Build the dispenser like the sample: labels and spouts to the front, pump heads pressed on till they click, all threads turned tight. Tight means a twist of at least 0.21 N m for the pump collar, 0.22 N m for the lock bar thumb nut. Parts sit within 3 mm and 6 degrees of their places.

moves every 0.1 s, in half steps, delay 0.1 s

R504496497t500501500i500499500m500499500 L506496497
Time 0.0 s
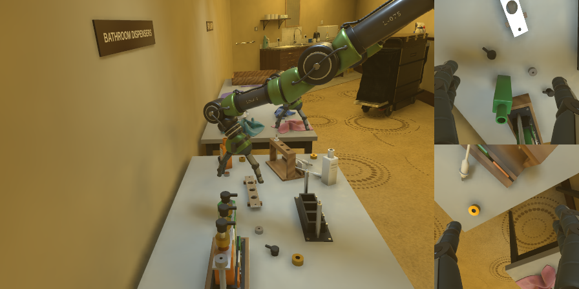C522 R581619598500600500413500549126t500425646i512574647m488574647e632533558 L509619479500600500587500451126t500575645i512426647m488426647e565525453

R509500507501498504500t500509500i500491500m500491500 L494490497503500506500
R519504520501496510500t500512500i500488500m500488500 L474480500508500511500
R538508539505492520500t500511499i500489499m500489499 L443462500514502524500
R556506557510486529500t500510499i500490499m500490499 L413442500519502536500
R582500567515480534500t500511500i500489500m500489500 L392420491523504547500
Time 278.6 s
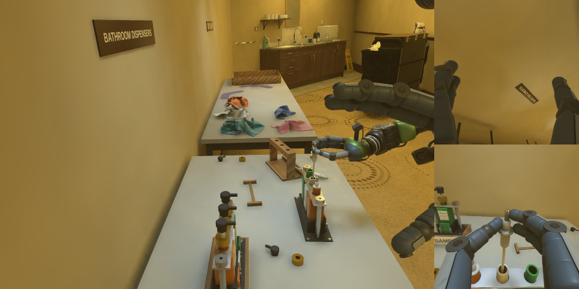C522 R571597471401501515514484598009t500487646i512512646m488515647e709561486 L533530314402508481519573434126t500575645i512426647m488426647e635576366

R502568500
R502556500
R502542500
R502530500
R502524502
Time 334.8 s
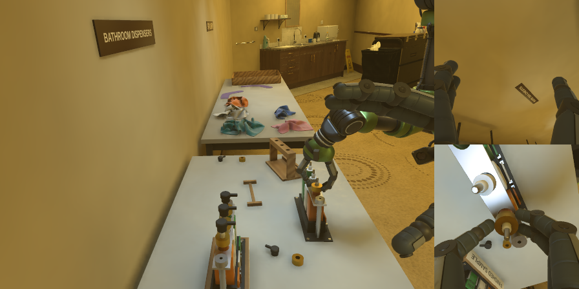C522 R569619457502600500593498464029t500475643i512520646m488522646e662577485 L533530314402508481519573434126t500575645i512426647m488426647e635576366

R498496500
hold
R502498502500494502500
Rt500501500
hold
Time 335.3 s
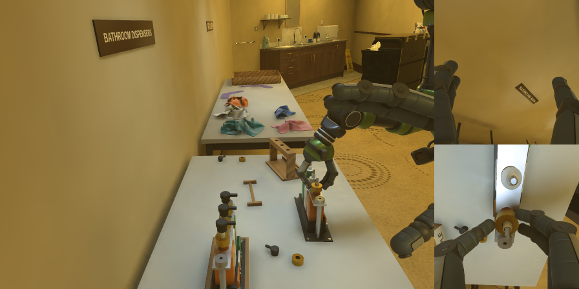C522 R568619457500600500600500508028t500476643i512520646m488522646e667577486 L533530314402508481519573434126t500575645i512426647m488426647e635576366

hold
Rt500502501i500497500m500497500
R502500500500508500500t500514497i500488497m500488497
R502500502500540500500t500518494i500485495m500485495
R502500502500578500500t500520492i500484494m500483494
R502500500500608500500t500520492m500482494
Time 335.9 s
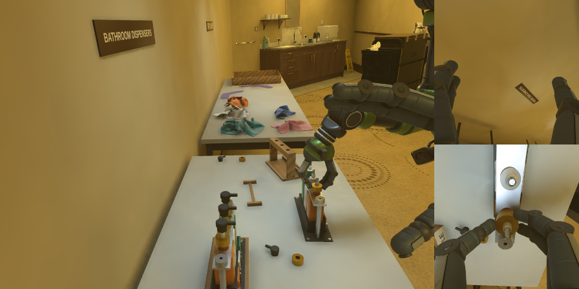C522 R568619458500600500600500502023t500478643i512517645m488520645e667577486 L533530315402508481519573434126t500575645i512426647m488426647e635576366

R502500500500622500500t500523490i500482493m500479492
R502500500500626502500t500524490i500481493m500478492
R500500500500628502500t500525489i500481492
R500500500500628502500
R500500500502620500500t500518493i500487495m500484494
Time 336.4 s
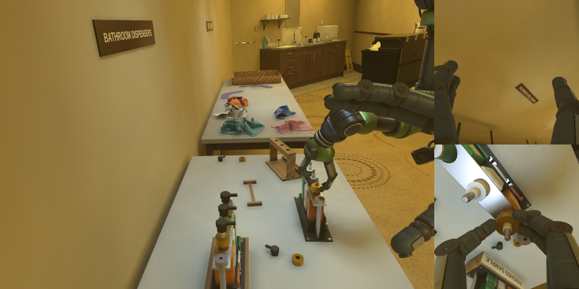C522 R569619458500600499571499429022t500479643i512516645m488520645e658577483 L533530315402508481519573434126t500575645i512426647m488426647e635576366

R500500502502586500500t500506498i500495498m500494498
R500500502502542500500t500499500i500501500m500501500
R502500502500478500500t500498500i500502500m500502500
R502500502500428498500t500498500i500502500m500502500
R502500502500392498500
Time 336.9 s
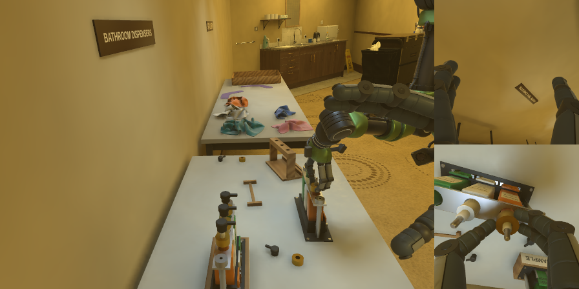C522 R568619457499600500532500405027t500476643i512519646m488523646e652577480 L533530314402508481519573434126t500575645i512426647m488426647e635576366

R502500502500380500500t500499500
R502498502500376502500
R502498500500374502500
R502498500500374502500
R500498500500380502500t500496502i500501501m500498501
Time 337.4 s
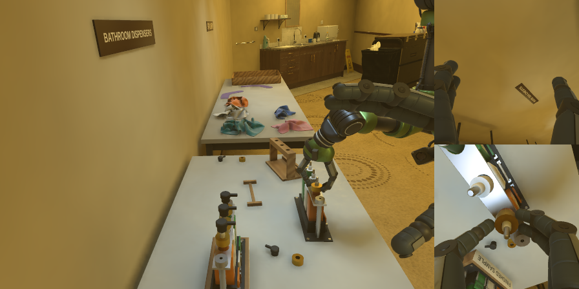C522 R568619457501600500589499454030t500475643i512520646m488523646e661577484 L533530314402508481519573434126t500575645i512426647m488426647e635576366

R500498502499416504500t500513497i500489497m500489497
R500498502499460504500t500530487i500476490m500476491
R502498502498522502500t500540476i500467483m500469484
R502498502500572500500t500533482i500470486m500474488
R502498502500606500500t500530485i500471487m500475489
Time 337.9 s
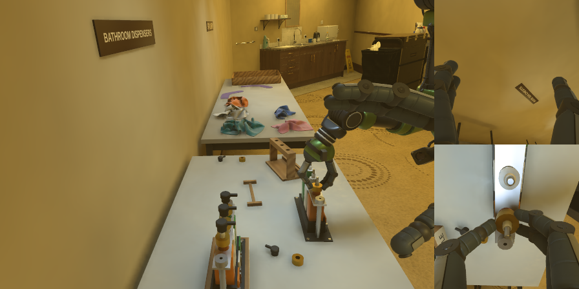C522 R568619457500600500600500502022t500479643i512518645m488518645e667577486 L533530314402508481519573434126t500575645i512426647m488426647e635576366

R502498502500622502500t500528487i500473488m500477491
R502498502502628502500t500526488i500475489m500478491
R502498502502628502500t500525489i500476490m500480492
R502498502502628500500t500524490i500477491m500481493
R502498502500620500500t500518494i500483494m500486495
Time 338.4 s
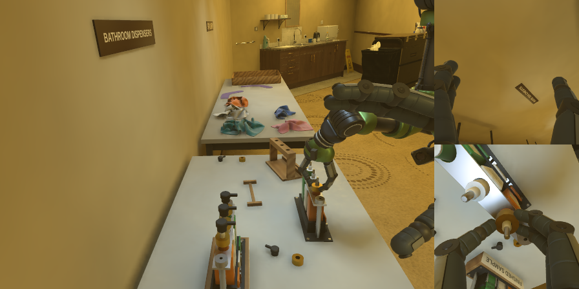C522 R568620457500600499570499429022t500479643i512518645m488518645e658577483 L533530314402508481519573434126t500575645i512426647m488426647e635576366

R502498502502586500500t500506498i500494498m500495498
R502498502502540500500t500499500i500501500m500501500
R502498502502478500500t500498500i500502500m500502500
R502500502500428500500i500502500m500502500
R502500502500394500500
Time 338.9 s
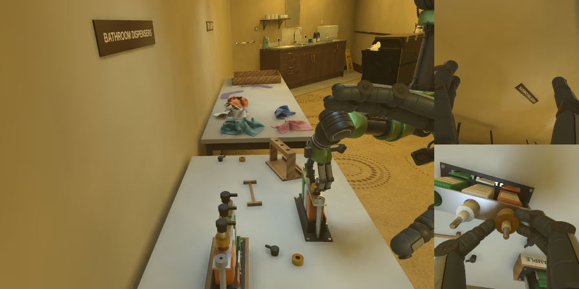C522 R568619457500600500527500404027t500476643i512520646m488520645e650577479 L533530314402508481519573434126t500575645i512426647m488426647e635576366

R502498502500378502500
R500498502500374502500
R500498500498374502500t500500499
R500498500498374502500
R500498500498382502500
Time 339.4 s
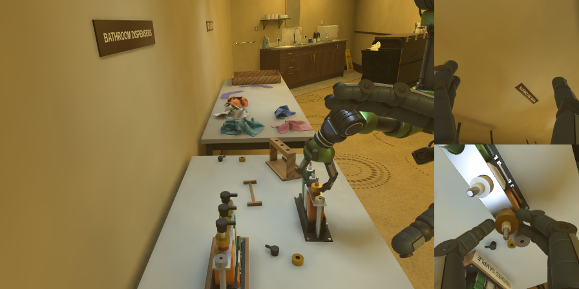C522 R569620457501600500589499454029t500475643i512521646m488522645e661577484 L533530314402508481519573434126t500575645i512426647m488426647e635576366

R500498502501414504500
hold
Rt500501500
hold
hold
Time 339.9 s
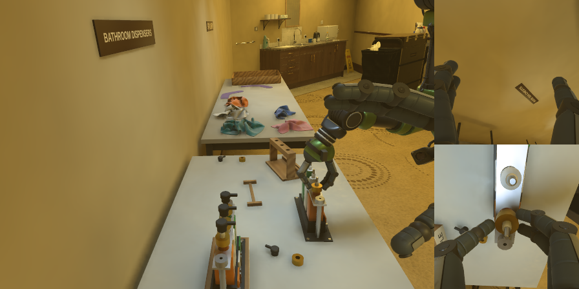C522 R568619457500600500600500507029t500475643i512521646m488522645e667577486 L533530314402508481519573434126t500575645i512426647m488426647e635576366

hold
Rt500495503i500496501m500498502
hold
Ri500496500m500497501
Ri500501500m500494500
Rm500494500
Rt500502499i500498499m500498499
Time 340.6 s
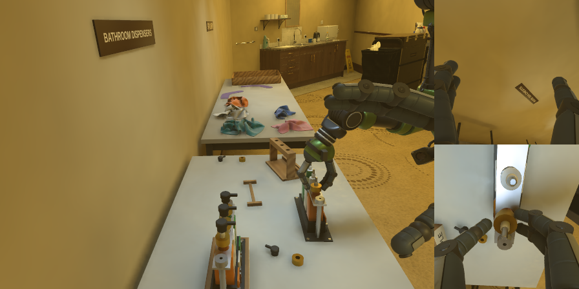C522 R568619457500600500600500507031t500470646i512520647m488518648e667577486 L533530314402508481519573434126t500575645i512426647m488426647e635576366

Rt500513496i500489496m500490496
Rt500525491i500480493m500482492
Rt500529487i500476490m500476489
Rt500522491i500481492m500480491
R502498500498506500500t500518494i500484494m500483493
R502496500498518500500
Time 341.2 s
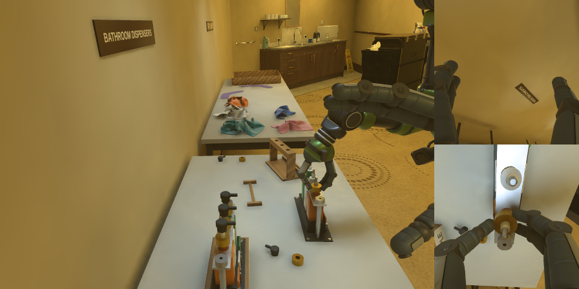C522 R568620457500600500600500507023t500476644i512516646m488517646e667577486 L533530314402508481519573434126t500575645i512426647m488426647e635576366

R502498500500532500500
R502498502500538500500
R500498502500542500500
R502498502500542500500
R502498500500542500500
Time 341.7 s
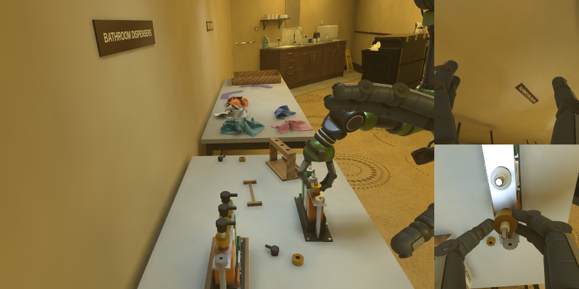C522 R568620457500600500599500485024t500476644i512516646m488517646e666577486 L533530314402508481519573434126t500575645i512426647m488426647e635576366

R502498500500542502500t500521492i500482493m500481492
R500498502500542502500t500518493i500484494m500483493
R500498502500542502500
R502498502500542500500i500485494
R502498502500542500500t500520493i500483494m500482493
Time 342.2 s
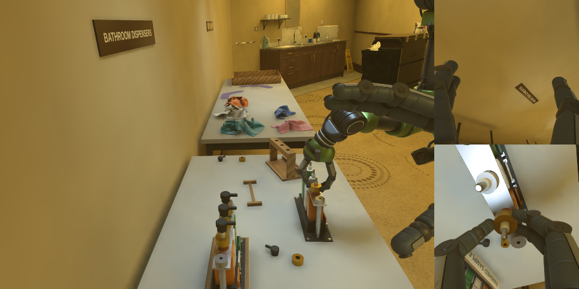C522 R568620457500600500590500456024t500476644i512516646m488517646e663577485 L533530314402508481519573434126t500575645i512426647m488426647e635576366

R502498502500542500500t500523491i500481492m500479491
R500498502500542500500t500518494i500485494m500483493
R500498502502542500500t500520493i500484494m500482493
R502498502502542500500t500523491i500482492m500479491
R502498502500542500500t500525489i500479491m500477490
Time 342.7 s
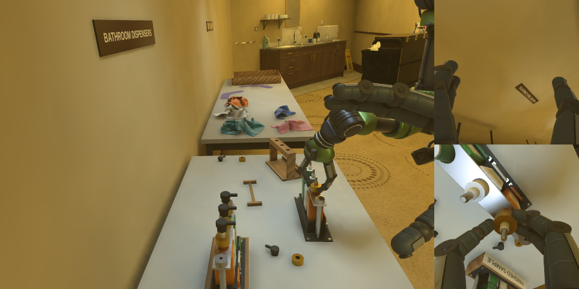C522 R568620457500600500573500432023t500476644i512515646m488517646e659577483 L533530314402508481519573434126t500575645i512426647m488426647e635576366

R500498502500542500500t500527488i500479490m500476489
R500498502500542500500
R500496502500542500500t500526489
R502496500500538500500
R502498502500530500500
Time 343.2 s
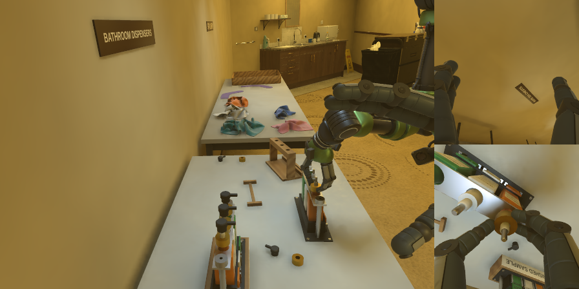C522 R568620457500600500551500414022t500477644i512515645m488517646e654577481 L533530314402508481519573434126t500575645i512426647m488426647e635576366

R500498502502522500500
R502498502500498500500
hold
hold
hold
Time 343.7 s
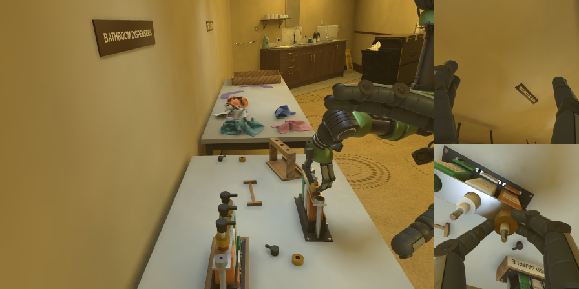C522 R569620457500600500545499411022t500477644i512514645m488517646e653577480 L533530314402508481519573434126t500575645i512426647m488426647e635576366

hold
Rt500522492i500482493m500479491
Rt500510497i500492497m500491497
Rt500499500i500501500m500501500
Rt500498500i500502500m500502500
Rt500497500i500503500m500502500
Rm500502500
Rt500498500i500502500
Rt500501500
